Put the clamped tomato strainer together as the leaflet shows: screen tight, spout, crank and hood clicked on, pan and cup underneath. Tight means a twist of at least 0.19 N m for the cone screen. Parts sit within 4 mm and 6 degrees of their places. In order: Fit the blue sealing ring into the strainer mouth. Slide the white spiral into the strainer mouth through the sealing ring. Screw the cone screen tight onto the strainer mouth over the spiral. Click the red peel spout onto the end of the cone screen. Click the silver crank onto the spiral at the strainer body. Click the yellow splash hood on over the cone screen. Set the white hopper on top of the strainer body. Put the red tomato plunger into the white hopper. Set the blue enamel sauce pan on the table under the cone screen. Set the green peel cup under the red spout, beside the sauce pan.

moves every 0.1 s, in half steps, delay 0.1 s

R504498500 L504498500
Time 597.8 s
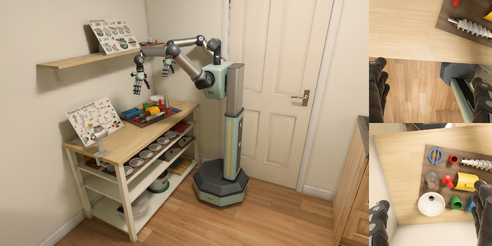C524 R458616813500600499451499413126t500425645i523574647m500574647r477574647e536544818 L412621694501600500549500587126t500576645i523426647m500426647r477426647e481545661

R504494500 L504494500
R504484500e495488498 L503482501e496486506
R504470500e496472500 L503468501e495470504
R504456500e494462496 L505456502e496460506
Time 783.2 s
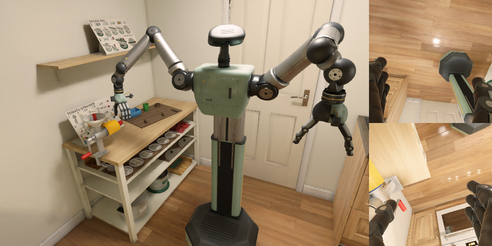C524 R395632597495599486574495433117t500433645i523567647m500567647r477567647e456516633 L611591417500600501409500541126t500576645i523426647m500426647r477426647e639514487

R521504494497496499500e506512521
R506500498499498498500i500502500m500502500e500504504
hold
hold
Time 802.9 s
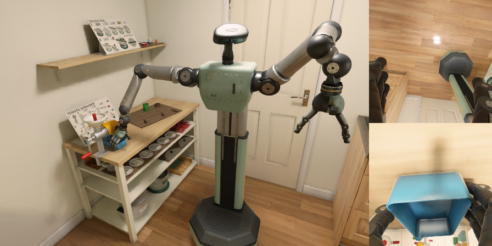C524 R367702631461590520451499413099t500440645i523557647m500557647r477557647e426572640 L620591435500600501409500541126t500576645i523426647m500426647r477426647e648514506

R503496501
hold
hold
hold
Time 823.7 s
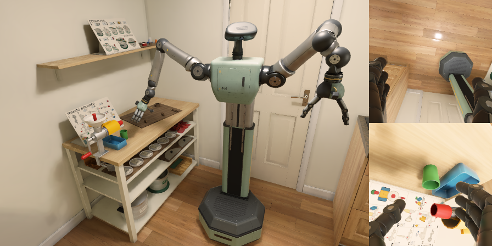C524 R396667667442581491515499401078t500451645i523547647m500546647r477546647e462537681 L640591468500600501409500541126t500576645i523426647m500426647r477426647e668514539

hold
hold
hold
hold
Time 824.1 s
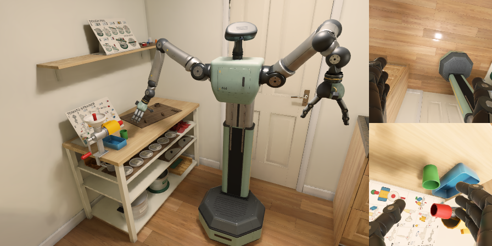C524 R396667667442581491515499401078t500451645i523547647m500546647r477546647e462537681 L640591468500600501409500541126t500576645i523426647m500426647r477426647e668514539

done
